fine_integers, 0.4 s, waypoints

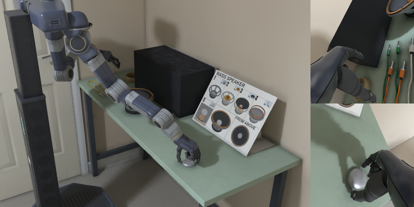R 396 -609 22, 0 0 -100, 76 -65 0, 44, tips 15 7 125, 15 87 126, 6 44 74, -10 40 66, -21 39 59. L 459 333 153, 42 0 -91, -64 71 -29, 94, tips 15 8 124, 24 -101 125, 6 -101 125, -10 -40 66, -22 -39 59. Base. Camera -397 -1645 930, 46 77 -44, 86 -52 0
39567,-60875,2226,-28515,-13146,-78,4362,1521,670,12476,1503,8697,12551,604,4368,7413,-980,3998,6586,-2128,3915,5911,45894,33310,15252,-10486,25257,-2277,9364,1507,775,12430,2422,-10122,12546,611,-10056,12544,-1004,-4029,6601,-2150,-3905,5934,0,0,0

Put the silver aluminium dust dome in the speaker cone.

39616,-60844,1264,-28557,-13162,38,4375,1529,692,12466,1509,8511,12551,606,4371,7459,-984,4005,6654,-2103,3917,5920,45898,33341,15238,-10492,25258,-2297,9339,1522,776,12431,2418,-10119,12548,605,-10114,12541,-1008,-4040,6537,-2080,-3932,5859,-1,-47,-2
